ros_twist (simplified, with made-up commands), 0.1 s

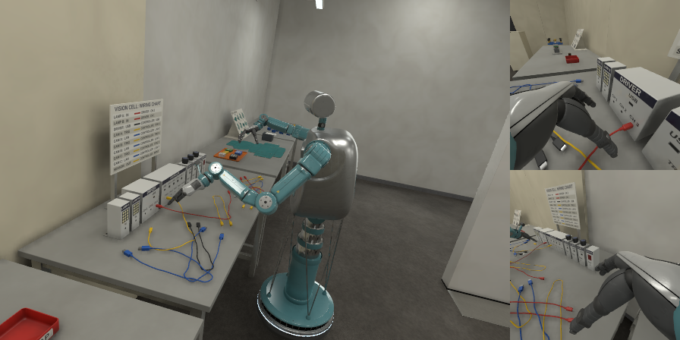R 517 -401 233, -23 63 -74, 94 35 0, 96, tips 15 -12 123, 21 106 124, 4 106 125. L 643 404 99, 67 -1 -74, -2 -100 0, 57, tips 15 4 124, 15 -92 127, 6 -44 74. Base. Camera 101 1561 694, 16 -94 -31, -97 -22 14

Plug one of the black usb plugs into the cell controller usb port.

right_twist: {linear: {x: 0.000, y: 0.000, z: 0.000}, angular: {x: 0.00, y: 0.00, z: 0.00}}
right_gripper: {position: 0.096}
right_thumb: {thumb_x: 0.000, thumb_y: 0.000, thumb_z: 0.000}
right_index: {index_x: 0.000, index_y: 0.000, index_z: 0.000}
right_middle: {middle_x: 0.000, middle_y: 0.000, middle_z: 0.000}
left_twist: {linear: {x: -0.096, y: 0.038, z: -0.019}, angular: {x: 0.01, y: 0.00, z: -0.63}}
left_gripper: {position: 0.048}
left_thumb: {thumb_x: 0.000, thumb_y: 0.000, thumb_z: 0.000}
left_index: {index_x: 0.000, index_y: 0.027, index_z: -0.040}
left_middle: {middle_x: 0.000, middle_y: 0.000, middle_z: 0.000}
cmd_vel: {linear: {x: 0.000, y: 0.000}, angular: {z: 0.00}}
